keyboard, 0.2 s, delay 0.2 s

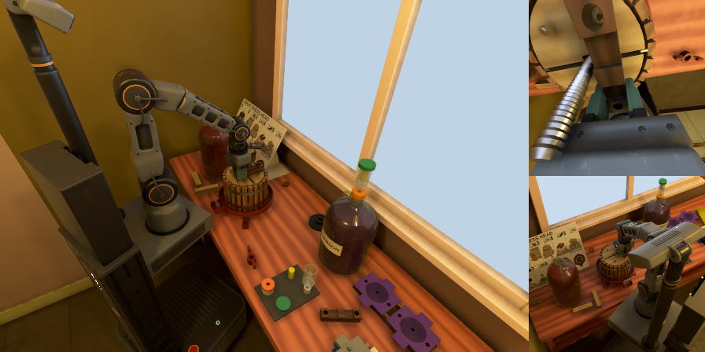R -84 645 852, 0 100 0, 50 0 -86, 28. Base. Camera 874, 1 61 79, 100 -2 0

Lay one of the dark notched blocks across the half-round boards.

> f6 x28
